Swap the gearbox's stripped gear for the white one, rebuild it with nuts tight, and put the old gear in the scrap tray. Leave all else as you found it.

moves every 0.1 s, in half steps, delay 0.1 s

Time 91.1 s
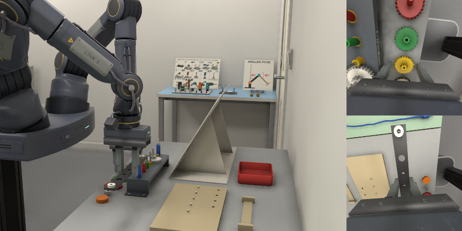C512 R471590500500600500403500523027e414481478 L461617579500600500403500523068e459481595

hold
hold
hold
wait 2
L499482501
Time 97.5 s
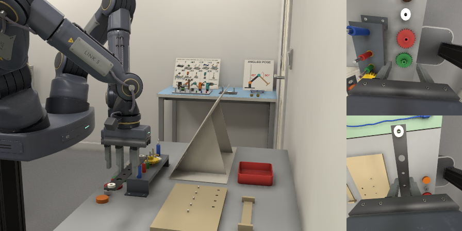C512 R471590500500600500403500523027e414481478 L457609562500600500403500523068e454477593

hold
hold
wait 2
L499514501
L499528501
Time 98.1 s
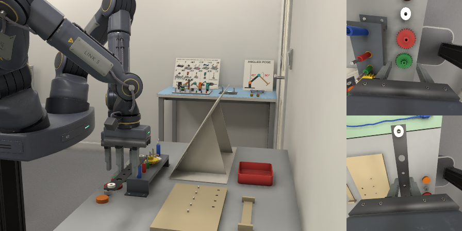C512 R471590500500600500403500523027e414481478 L457611562500600500403500522068e454479592

L500532503
L500526503
L499516501
hold
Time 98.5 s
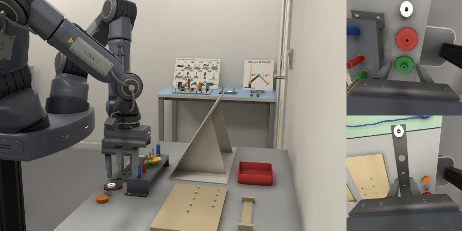C512 R471590499500600500403500523027e414481478 L458616562500600500403500522068e455484588

L499500501
L499500501499500499479
hold
hold
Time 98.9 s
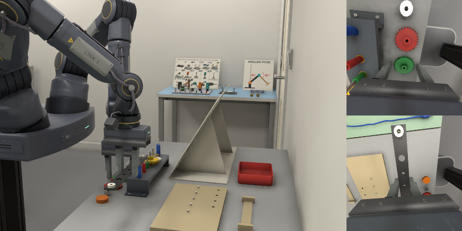C512 R471590500500600500403500523027e414481478 L458617562500600500403500522060e455484588

hold
hold
hold
L499480501
L499458501
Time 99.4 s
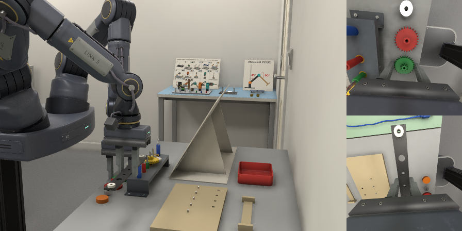C512 R471590499500600500403500523027e414481478 L458616562500600500403500522056e455484588

L499440501
L500434503
L516428500
L531432498
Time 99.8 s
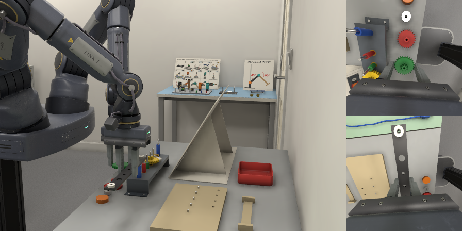C512 R471590500500600500403500523027e414481478 L458603562501600500403501522056e453475595

L546438496
L556448494
L560470492
L560490492
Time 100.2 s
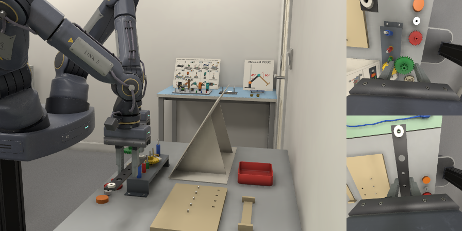C512 R471590500500600500403500523027e414481478 L469591561500600500403500522056e456470606

L551504494
L540510498
L521506500500500500500
hold
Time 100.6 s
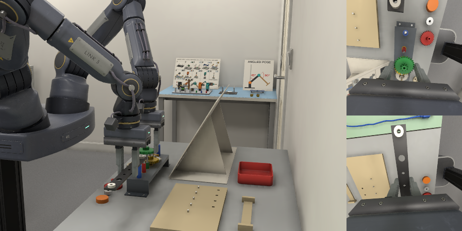C512 R471590499500600500403500523027e414481478 L479592559500600500403500522056e461474608

hold
hold
L499500501
L499502501
L500504503
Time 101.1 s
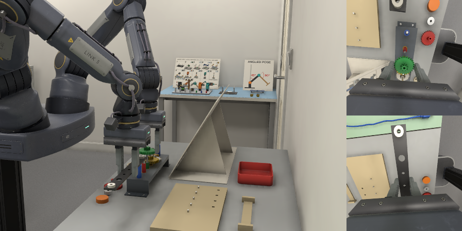C512 R471590500500600500403500523027e414481478 L479593559500600500403500523056e461475608

L500506503
L499508501
L499508501
L499508501
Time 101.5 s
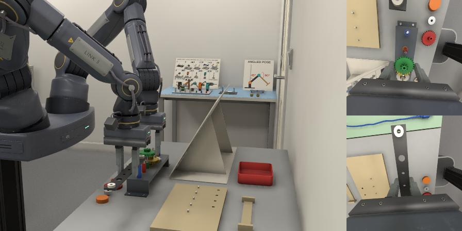C512 R471590500500600500403500523027e414481478 L479594559500600500403500522056e462476607

L499508501
L499510501
L499510501
L499508501
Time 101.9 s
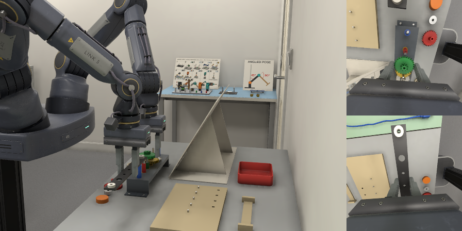C512 R471590500500600500403500523027e414481478 L479596559500600500403500522056e462477606

L499508501
L499508501
L499510501
L499510501
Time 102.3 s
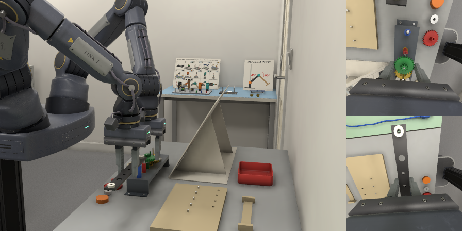C512 R471590500500600500403500523027e414481478 L479598559500600500403500522056e463478605

L499510501
L499508501
hold
L499500501
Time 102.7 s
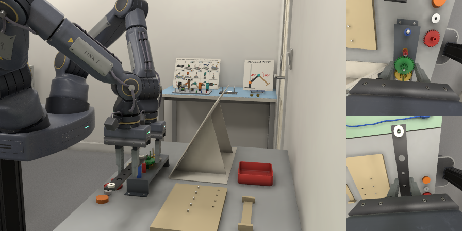C512 R471590500500600500403500523027e414481478 L479601559500600500403500522056e464480604

hold
hold
L499500501500500500512
hold
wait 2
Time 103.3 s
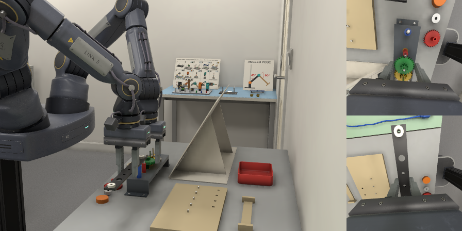C512 R471590500500600500403500523027e414481478 L479601559500600500403500522064e464480604

L499490504
L499474504
L490460499
L477456490
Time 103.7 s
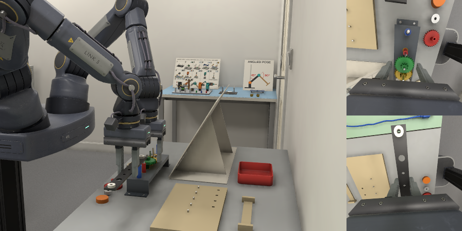C512 R471590499500600500403500523027e414481478 L479598559500600500403500522068e462477606

L458462478
L433476467
L418504460
L414534456
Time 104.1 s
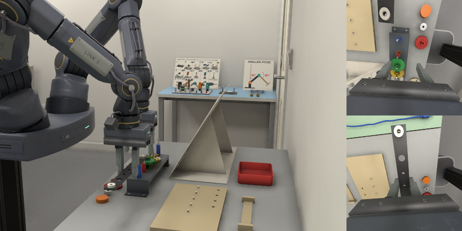C512 R471590500500600500403500523027e414481478 L471591555500600500403500522068e457473604

L423560464
L445574475
L469568486
L487546497
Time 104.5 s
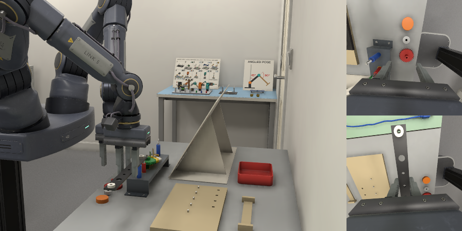C512 R471590499500600500403500523027e414481478 L455604546500600501403500522068e451481587

L496524502
L499508501
hold
hold
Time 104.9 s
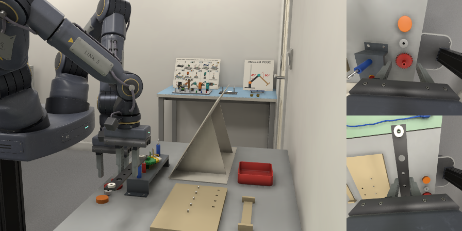C512 R471590500500600500403500523027e414481478 L454609546500600500403500522068e451483585

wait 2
L499514501
L500530503
L500532503
L499526501
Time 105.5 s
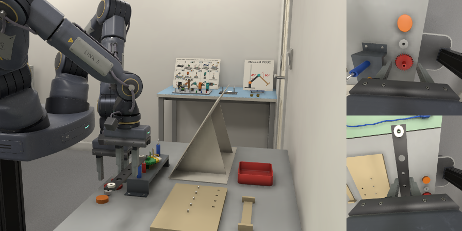C512 R471590500500600500403500523027e414481478 L454613546500600500403500522068e452485583

L497516503499500499500
L499506501
hold
hold
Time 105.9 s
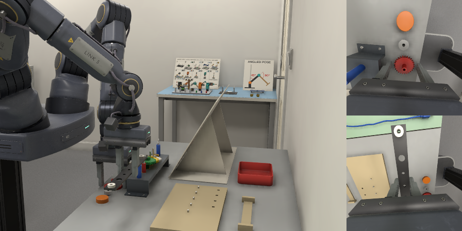C512 R471590499500600500403500523027e414481478 L454617546500600500403500522068e452488581

L500498503500500500479
hold
L499500501
hold
hold
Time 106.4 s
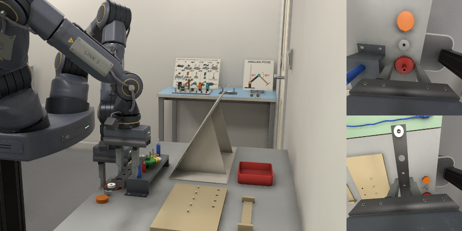C512 R471590500500600500403500523027e414481478 L454617546500600500403500522056e452488581

hold
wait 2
L497480503
L500458503
L516434506
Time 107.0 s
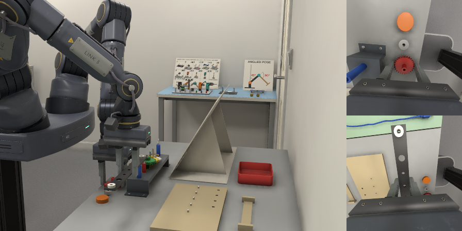C512 R471590499500600500403500523027e414481478 L454612546500600500403500522056e451485583

L535418509
L550410513
L560418516
L565442514
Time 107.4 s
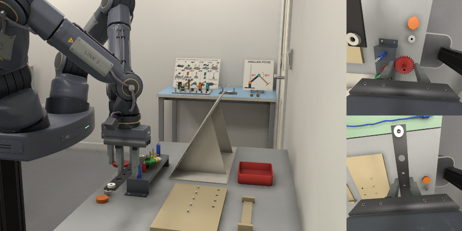C512 R471590500500600500403500523027e414481478 L462597547500600500403500522056e454477593

L565466514
L555492514
L542510510
L523512507
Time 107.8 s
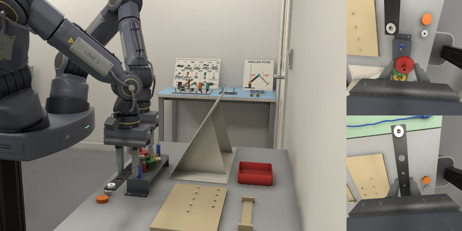C512 R471590500500600500403500523027e414481478 L476592550500600500403500522056e460477602

hold
hold
hold
hold
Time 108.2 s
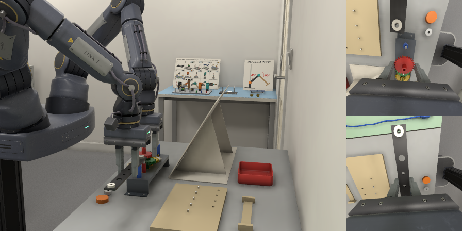C512 R471590499500600500403500523027e414481478 L477592550500600500403500522056e460477602

L497500503
L497504503
L499506501
L499508501
L500508503
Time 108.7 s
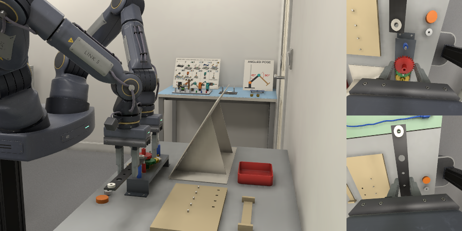C512 R471590500500600500403500523027e414481478 L477594550500600500403500522056e461478602

L500510503
L499510501
L499508501
L499508501
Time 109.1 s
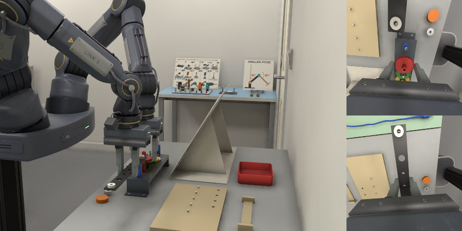C512 R471590500500600500403500523027e414481478 L477596550500600500403500522056e461479601

L499508501
L499510501
L499508501
L499504501
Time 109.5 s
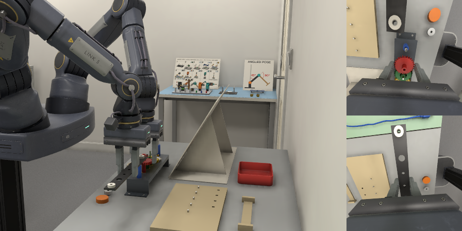C512 R471590500500600500403500523027e414481478 L477598550500600500403500522056e462480600

hold
hold
L499500501500500500512
hold
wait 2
